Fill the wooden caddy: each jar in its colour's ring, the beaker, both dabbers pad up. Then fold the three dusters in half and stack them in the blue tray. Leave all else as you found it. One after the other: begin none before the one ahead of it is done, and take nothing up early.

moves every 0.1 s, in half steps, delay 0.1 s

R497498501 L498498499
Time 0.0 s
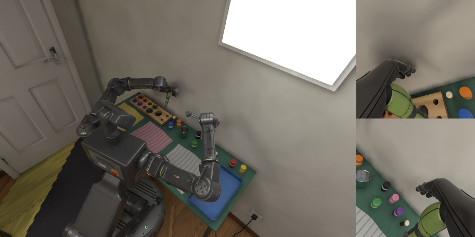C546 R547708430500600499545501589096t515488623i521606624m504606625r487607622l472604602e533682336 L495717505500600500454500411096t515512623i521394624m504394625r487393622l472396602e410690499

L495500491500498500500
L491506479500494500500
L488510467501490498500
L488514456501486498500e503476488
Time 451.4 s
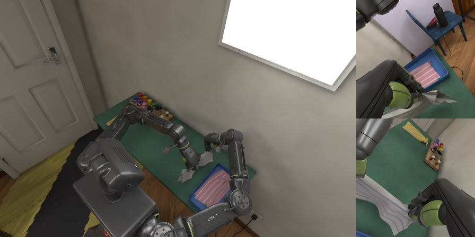C546 R553729412502600499426502568000t515542625i522553627m503550627r488547621l472548610e566694325 L525729381502600498424502565000t513461625i524453625m504450627r488453622l472451609e444689438

R531500472 L531500472
R531498472 L531496472502500501500
R531498472 L530496471
R530496471502500501500 L530498471
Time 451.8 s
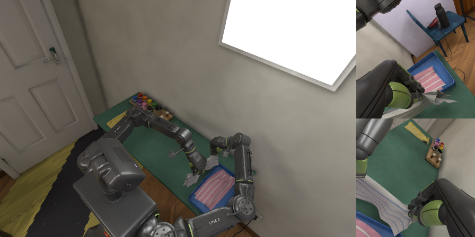C546 R561729406501600499426502567000t515542625i522553627m503550627r488547621l472548610e568695320 L533729374501600499425501566000t513461625i524453625m504450627r488453622l472451609e453688434

R530498471502498501500 L530498471
R530498471 L530498471
R531496472e505494483 L531498472500500500500
R531496472 L531498472
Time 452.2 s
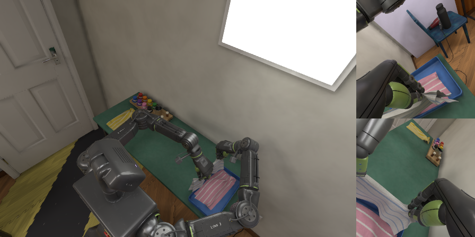C546 R567729400500600500425501566000t515542625i522553627m503550627r488547621l472548610e570695315 L539729369501600499425501566000t513461625i524453625m504450627r488453622l472451609e461688428

R530496471 L530498471
R530500471500498500500 L529498473
R531498472 L529498473502500501500e534492466
R531498472 L530498471e532494466
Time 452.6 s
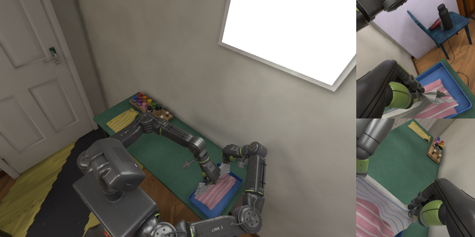C546 R575729394500600500425500566000t515542625i522553627m503550627r488547621l472548610e571695312 L547729363500600499425500566000t513461625i524453625m504450627r488453622l472451609e468687422

R530500471 L530500471e529498467
R527502472500500500500 L530504471
R529504473 L529504473
R530506471 L527504472
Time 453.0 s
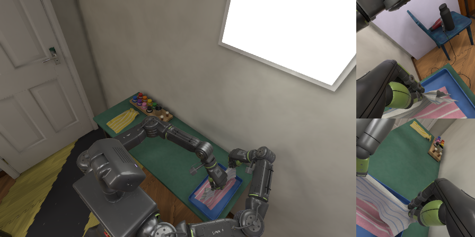C546 R582730388500600500425500566000t515542625i522553627m503550627r488547621l472548610e571695308 L554730357499600500425499566000t513461625i524453625m504450627r488453622l472451609e475687414

R530506471 L527504472
R527506472 L527508472
R525512476 L525514476
R522520479 L522522479
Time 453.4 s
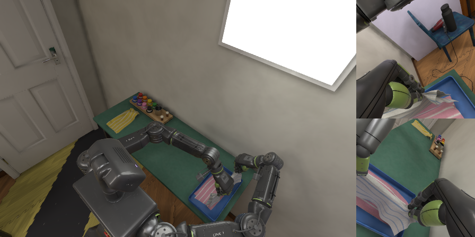C546 R589732382500600500425500566000t515542625i522553627m503550627r488547621l472548610e572696306 L561732351499600500425499566000t513461625i524453625m504450627r488453622l472451609e480689406

R515528485 L513530486
R506532492 L505532493
R496532500e499512497 L497530501
R489528506e500506500 L489530506
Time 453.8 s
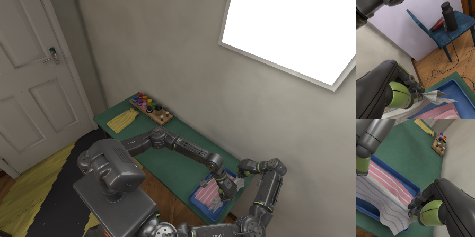C546 R592739379500600500425500566000t515542625i522553627m503550627r488547621l472548610e572699305 L564739348500600500425500566000t513461625i524453625m504450627r488453622l472451609e481693404

R485522511 L482524512e494508515
R480516516 L479516513
R478514517 L479512515
R479510515 L479510515
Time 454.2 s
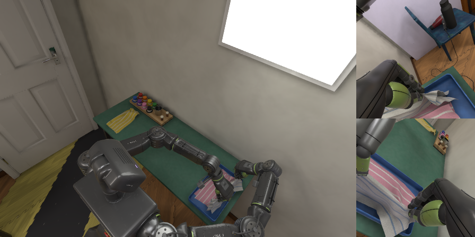C546 R589744382500600500425500566000t515542625i522553627m503550627r488547621l472548610e572701305 L561744351500600500425500566000t513461625i524453625m504450627r488453622l472451609e479695408

R481508514 L480508516
R482506512 L482508512
R484506513 L485506511
R485506511 L485506509
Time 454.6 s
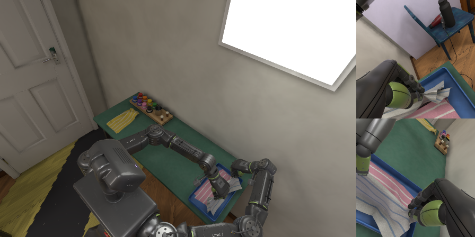C546 R585747385500600500425500566000t515542625i522553627m503550627r488547621l472548610e571702306 L557747354500600500425500566000t513461625i524453625m504450627r488453622l472451609e476696412

R488504508 L487504510
R489502506 L488504508
hold
R495498502
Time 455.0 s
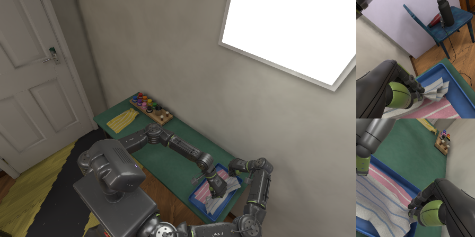C546 R583748387500600500425500566000t515542625i522553627m503550627r488547621l472548610e571703307 L555748356500600500425500566000t513461625i524453625m504450627r488453622l472451609e475697414

hold
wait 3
L496496500
R496496500 L495496502
L495498502
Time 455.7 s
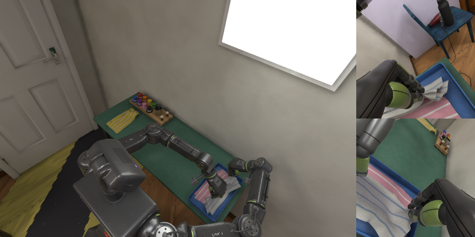C546 R583748387500600500425500566000t515542625i522553627m503550627r488547621l472548610e571703307 L555748356500600500425500566000t513461625i524453625m504450627r488453622l472451609e474697415

hold
hold
hold
R494500504 L492500503
R491504507 L489504506
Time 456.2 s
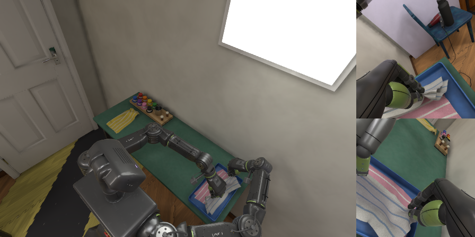C546 R583748387500600500425500566000t515542625i522553627m503550627r488547621l472548610e571703307 L555748356500600500425500566000t513461625i524453625m504450627r488453622l472451609e474697415

R485508509 L487508510
R485508511 L485510509
R484510513 L485510511
R484510513 L484510513
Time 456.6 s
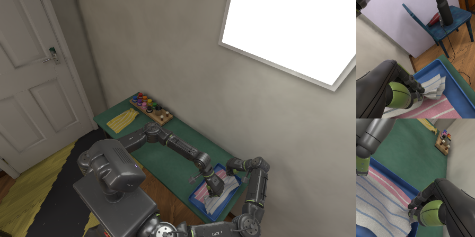C546 R581750389500600500425500566000t515542625i522553627m503550627r488547621l472548610e571705308 L552750358500600500425500566000t513461625i524453625m504450627r488453622l472451609e472698418

R484510513 L482512512
R485510511 L483512510
R485512511 L485514509
R485514509 L487514510e492500508
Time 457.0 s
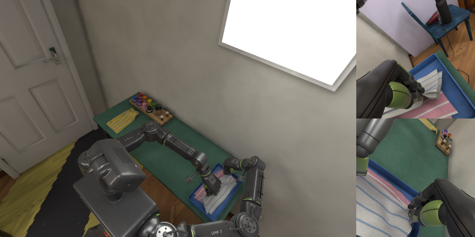C546 R578753392500600500425500566000t515542625i522553627m503550627r488547621l472548610e570706310 L549753361500600500425500566000t513461625i524453625m504450627r488453622l472451609e469700420

R485516509 L486514507e490502509
R487516510 L488514508
R487516510 L487518510
R488514508 L487516510
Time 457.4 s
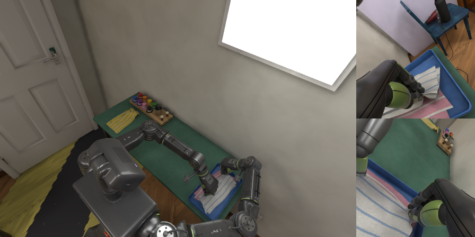C546 R575757394500600500425500566000t515542625i522553627m503550627r488547621l472548610e569708311 L547757363500600500425500566000t513461625i524453625m504450627r488453622l472451609e467701422

R489512506 L488512508
R489510506 L489510506
R491508507 L491508505
R491506505 L492506503
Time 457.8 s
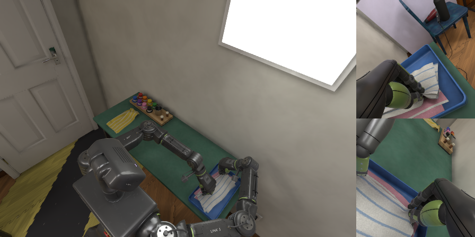C546 R573760396500600500425500566000t515542625i522553627m503550627r488547621l472548610e569709312 L545760364500600500425500566000t513461625i524453625m504450627r488453622l472451609e466703424

hold
L496500500
hold
hold
L498498499
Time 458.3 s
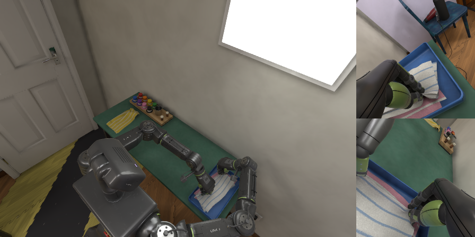C546 R573761396500600500425500566000t515542625i522553627m503550627r488547621l472548610e569710312 L545761365500600500425500566000t513461625i524453625m504450627r488453622l472451609e465703424

hold
Rt502522490i497485494l500501500 Lt505475490l500499500
R497496501t501513494i498493496m502499497r499506501l499505500 L496496500t504484494i497504498m500501497r499494501l498494501
Rt501494499i500510501m501510499r499515501l498515501 Lt503503498i499489501m500488500r500487501l498484502
R495494502t500480500i501517499m500524501r499525502l499521501 L495494502t502517499i500476501m500477501r499477501l500478501
R495494502t500477501i500517500m501520500r500517500l501520499 L495494502t503521500i499477501m501481500r500482500
